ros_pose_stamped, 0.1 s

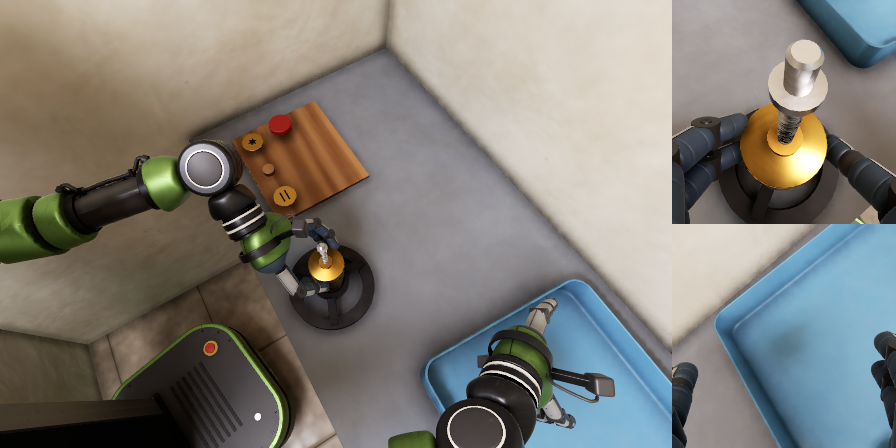R 655 -432 973, 57 -36 -74, -69 -69 -21, 126, tips 0 -75 146, 12 74 147, -12 74 147. L 517 -108 939, 45 -49 -74, -75 -67 -1, 52, tips 0 35 145, 12 -34 146, -12 -35 146. Base. Camera 428 -285 1522, 24 34 -91, 75 -66 -5
right_pose: {position: {x: 0.6546, y: -0.4317, z: 0.9727}, orientation: {x: 0.846, y: -0.391, z: 0.360, w: 0.045}}
right_gripper: {position: 0.1261}
right_thumb: {thumb_x: 0.0000, thumb_y: -0.0749, thumb_z: 0.1456}
right_index: {index_x: 0.0115, index_y: 0.0736, index_z: 0.1467}
right_middle: {middle_x: -0.0115, middle_y: 0.0736, middle_z: 0.1467}
left_pose: {position: {x: 0.5166, y: -0.1078, z: 0.9395}, orientation: {x: 0.851, y: -0.384, z: 0.329, w: 0.141}}
left_gripper: {position: 0.0524}
left_thumb: {thumb_x: 0.0000, thumb_y: 0.0352, thumb_z: 0.1446}
left_index: {index_x: 0.0115, index_y: -0.0340, index_z: 0.1458}
left_middle: {middle_x: -0.0115, middle_y: -0.0346, middle_z: 0.1459}
base: {forward: 0.0000, left: 0.0000, turn_left: 0.000}

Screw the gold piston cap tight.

right_pose: {position: {x: 0.6552, y: -0.4317, z: 0.9723}, orientation: {x: 0.846, y: -0.391, z: 0.360, w: 0.045}}
left_pose: {position: {x: 0.5183, y: -0.1066, z: 0.9396}, orientation: {x: 0.724, y: -0.589, z: 0.278, w: 0.225}}
left_gripper: {position: 0.0373}
left_thumb: {thumb_x: 0.0000, thumb_y: 0.0202, thumb_z: 0.1417}
left_index: {index_x: 0.0115, index_y: -0.0227, index_z: 0.1438}
left_middle: {middle_x: -0.0115, middle_y: -0.0232, middle_z: 0.1440}
base: {forward: 0.0001, left: 0.0000, turn_left: 0.000}
